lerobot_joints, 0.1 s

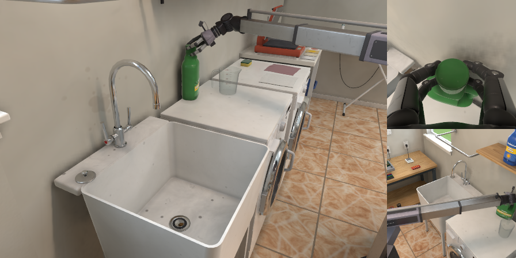R joints 67 258 284 51 -62 21, 641 -983 1114, 81 -18 -56, -21 -98 1, 36, tips 19 -25 145, 18 28 145, -18 34 145, -18 -32 144. Torso joints 918. Camera 1083 472 1462, -27 -84 -48, -95 30 1
{"j1.pos": 67.4, "j2.pos": 257.7, "j3.pos": 283.8, "j4.pos": 50.6, "j5.pos": -61.8, "j6.pos": 20.7, "grip.pos": 29, "thumb_x.pos": 19.2, "thumb_y.pos": -24.7, "thumb_z.pos": 145.3, "index_x.pos": 18.4, "index_y.pos": 27.7, "index_z.pos": 145.3, "middle_x.pos": -18.4, "middle_y.pos": 34.0, "middle_z.pos": 144.9, "ring_x.pos": -18.4, "ring_y.pos": -32.0, "ring_z.pos": 144.5, "t1.pos": 918.2}

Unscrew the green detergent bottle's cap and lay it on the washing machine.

{"j1.pos": 68.5, "j2.pos": 276.8, "j3.pos": 302.7, "j4.pos": 53.2, "j5.pos": -70.7, "j6.pos": 13.0, "grip.pos": 17, "thumb_x.pos": 17.9, "thumb_y.pos": 1.2, "thumb_z.pos": 134.8, "index_x.pos": 18.4, "index_y.pos": -13.3, "index_z.pos": 125.7, "middle_x.pos": -18.4, "middle_y.pos": -9.9, "middle_z.pos": 127.8, "ring_x.pos": -18.4, "ring_y.pos": 10.9, "ring_z.pos": 127.3, "t1.pos": 917.3}
